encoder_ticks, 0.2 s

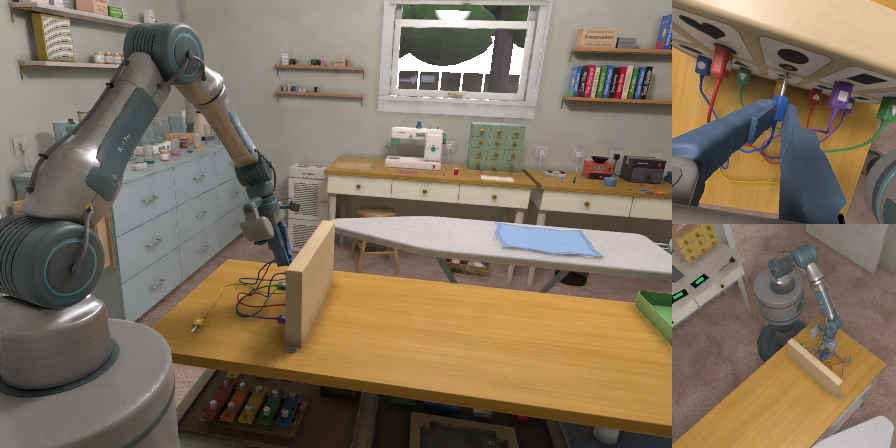R joints 38 37 101 -28 41 -81, 439 -413 917, -13 -28 -95, -90 44 0, 12. Torso joints 184. Base. Camera -684 -257 1382, 92 -24 -30, -24 -97 4
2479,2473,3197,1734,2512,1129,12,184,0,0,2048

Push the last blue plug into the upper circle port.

2487,2475,3193,1734,2511,1120,0,184,0,0,2048
